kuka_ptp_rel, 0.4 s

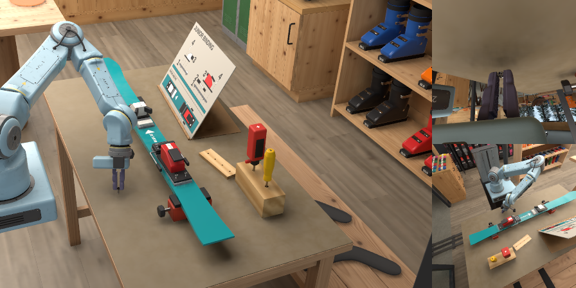R joints 127 -71 112 136 -97 -47 -122, 377 -65 30, -17 -42 -89, 93 -37 0, 8. Torso joints 569. Base. Camera 39 -1388 1069, 37 75 -55, 91 -41 5

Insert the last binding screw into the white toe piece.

PTP_REL {A1 -5.01, A2 7.21, A3 -13.95, A4 -0.60, A5 -13.35, A6 -9.20, A7 8.23}
GRIP(0.0)
